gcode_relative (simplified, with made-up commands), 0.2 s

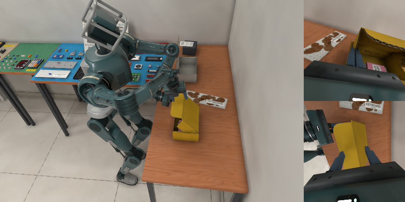R 453 -62 229, 23 23 -95, 96 10 26, 62. L 451 34 111, 96 10 -26, 11 -99 3, 2. Base. Camera 594 -955 1099, -23 68 -70, 97 24 -8

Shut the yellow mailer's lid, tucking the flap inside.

T2 G91 G1 X0.0 Y0.0 Z0.0 A0.0 B0.0 C0.0 S0.0
